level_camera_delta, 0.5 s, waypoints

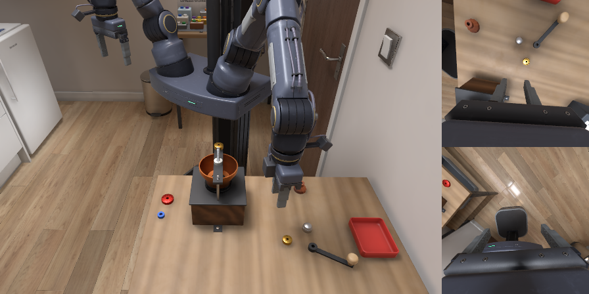R -341 372 970, 0 100 0, -79 0 61, 110. L 141 541 517, 0 100 1, 12 1 -99, 37. Base. Camera 1500, 0 61 80, 100 0 0

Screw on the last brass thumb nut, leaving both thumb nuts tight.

R500500500 L532587468500387500500 B500500500
